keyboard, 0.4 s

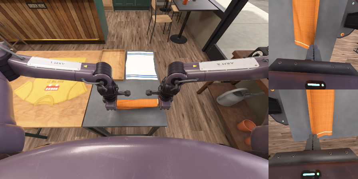R 157 565 243, 0 100 0, 0 0 100, 2. L -118 565 239, 0 100 0, 1 0 -100, 2. Base. Head 0 57. Camera 645, 0 84 54, 100 0 0

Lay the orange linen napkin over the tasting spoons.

R> d1 f51 s43 z24 L> f52 s41 z24
